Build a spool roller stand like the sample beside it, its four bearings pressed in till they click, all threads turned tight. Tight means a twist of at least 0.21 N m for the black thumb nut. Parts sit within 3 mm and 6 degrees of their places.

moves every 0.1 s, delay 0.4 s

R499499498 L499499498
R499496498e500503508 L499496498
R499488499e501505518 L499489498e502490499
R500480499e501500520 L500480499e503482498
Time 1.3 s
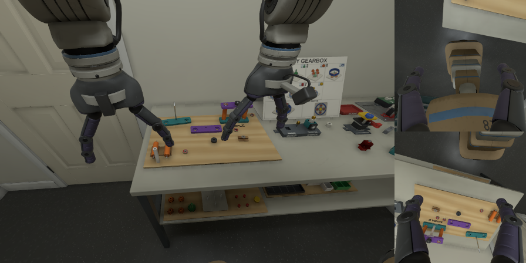C541 R533559321500600500404500472126t500426646i500574647e581483292 L467556304500600500596500528126t500575646i500426647e433484257 E483541

R500476498e499489511 L500476498e503478498
R499476498e497481504 L499476498e502477498
R499480498e497480502 L499480498e501479500
R499488499e498488502 L499488499e501487501
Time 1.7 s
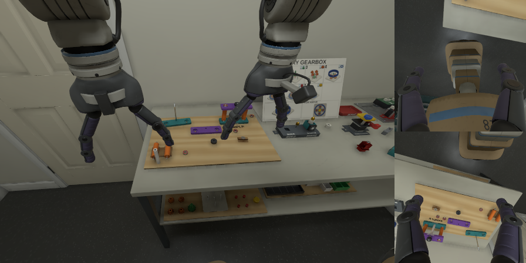C541 R533559321500600500404500472126t500426646i500574647e582487296 L467556304500600500596500528126t500575646i500426647e433485257 E483541

hold
hold
hold
hold
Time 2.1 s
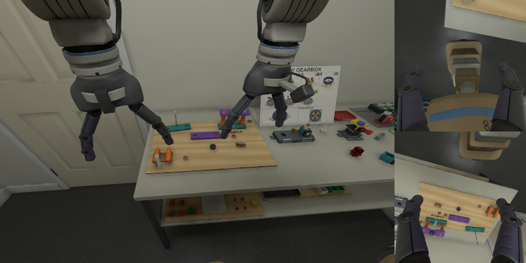C541 R532559322500600500404500471126t500426646i500574647e581490300 L467556305500600500596500528126t500575646i500426647e433484257 E483541

hold
B501498499
B503493496
B506486492
